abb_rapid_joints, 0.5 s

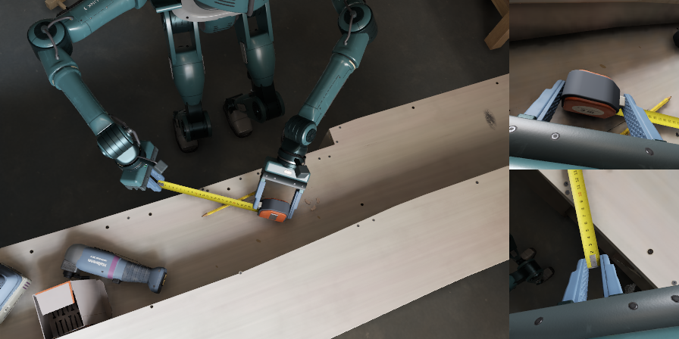R joints 85 70 -86 88 -76 71 -42, 513 -367 20, 22 34 -92, 84 -54 0, 18. L joints 98 -2 -119 56 -94 24 -136, 674 -116 37, 61 -48 -63, -54 -84 11, 79. Torso joints 317. Camera 998 -440 1241, -33 24 -91, 35 93 12
T_ROB_R: MoveAbsJ [85.1,69.6,-85.8,87.9,-76.1,71.3,-41.9], vmax, fine, tool0;
T_ROB_R: g_MoveTo 18.2;
T_ROB_L: MoveAbsJ [98.3,-2.5,-119.0,56.0,-93.6,24.0,-136.5], vmax, fine, tool0;
T_ROB_L: g_MoveTo 79.3;
Set_torso [317.5];

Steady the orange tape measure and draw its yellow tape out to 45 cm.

T_ROB_R: MoveAbsJ [82.6,83.2,-83.7,87.5,-71.5,75.3,-55.8], vmax, fine, tool0;
T_ROB_R: g_MoveTo 13.4;
T_ROB_L: MoveAbsJ [98.1,-2.0,-118.4,56.1,-92.9,23.7,-136.5], vmax, fine, tool0;
T_ROB_L: g_MoveTo 74.2;
